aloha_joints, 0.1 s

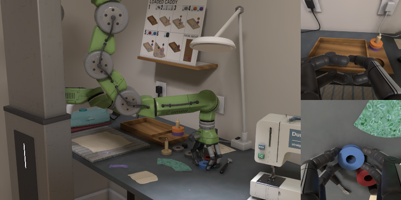R joints 35 -17 41 70 143 113 26, 375 -398 15, 1 0 -100, 14 99 1, 41, tips 19 -28 146, 18 29 146, -18 28 146, -18 -28 146. L joints -49 -35 15 109 109 57 -39, 428 39 129, 89 -8 -44, -9 -100 0, 0, tips 0 0 147, 18 -11 108, -18 -11 108, -18 11 108. Torso joints 751. Base. Camera -906 -1354 665, 69 68 -24, 70 -71 0
[-0.849, -0.612, 0.267, 1.902, 1.910, 1.001, -0.685, 0.00, 0.000, 0.000, 0.147, 0.018, -0.011, 0.108, -0.018, -0.011, 0.108, -0.018, 0.011, 0.108, 0.603, -0.304, 0.710, 1.215, 2.498, 1.979, 0.459, 0.33, 0.019, -0.028, 0.146, 0.018, 0.029, 0.146, -0.018, 0.028, 0.146, -0.018, -0.028, 0.146, 0.751, 0.000, 0.000, 0.000]

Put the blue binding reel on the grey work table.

[-0.849, -0.612, 0.267, 1.902, 1.909, 1.001, -0.685, 0.00, 0.000, 0.001, 0.147, 0.018, -0.011, 0.108, -0.018, -0.012, 0.108, -0.018, 0.012, 0.108, 0.602, -0.305, 0.711, 1.215, 2.498, 1.979, 0.460, 0.40, 0.019, -0.034, 0.146, 0.018, 0.035, 0.146, -0.018, 0.034, 0.146, -0.018, -0.034, 0.146, 0.751, 0.000, 0.000, 0.000]
